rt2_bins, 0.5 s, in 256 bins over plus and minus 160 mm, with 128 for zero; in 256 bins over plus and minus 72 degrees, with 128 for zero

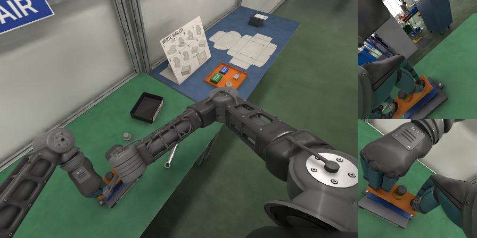R 485 -54 120, 0 0 -100, 100 -1 0, 5, tips 15 32 125, 15 62 125, 7 43 74, -10 40 66. L 484 53 120, 0 -1 -100, 99 -16 0, 6, tips 15 -32 125, 15 -61 126, 7 -44 74, -10 -40 65. Base. Camera 204 -55 703, 35 -43 -83, -78 -63 0

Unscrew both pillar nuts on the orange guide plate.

0 128 128 128 128 128 189 255 130 141 123 130 116 123 128 128 124 128 128 125 128 128 128 128 128 189 255 129 115 123 130 140 123 128 128 125 128 128 124 128 128 128
